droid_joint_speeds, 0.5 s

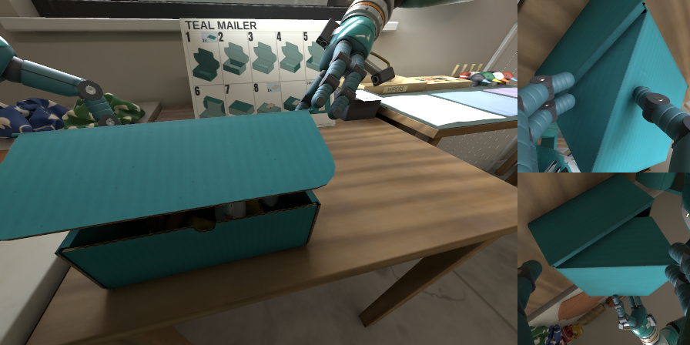R joints 74 63 -59 89 128 -81 -131, 434 -143 139, -41 62 -67, -84 4 55, 121, tips 0 -69 146, 12 69 147, -12 68 147. L joints 78 79 -70 125 -82 50 10, 394 131 125, 2 -52 -86, 66 -64 40, 55, tips 0 37 145, 12 -35 146, -12 -36 146. Torso joints 445. Base. Head -12 38. Camera 189 -18 237, 77 -16 -61, -21 -98 0

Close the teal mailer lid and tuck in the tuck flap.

[0.16, -0.41, -0.06, -0.57, 0.15, -0.38, 0.07, 0.04, 0.000, 0.000, 0.000, 0.000, 0.000, 0.000, 0.000, 0.000, 0.000, 0.00, 0.00, 0.00, 0.00, 0.00, 0.00, 0.00, 0.57, 0.000, 0.002, 0.000, 0.000, 0.000, 0.000, 0.000, 0.000, 0.000, 0.000, 0.000, 0.000, 0.000, 0.00, 0.00]
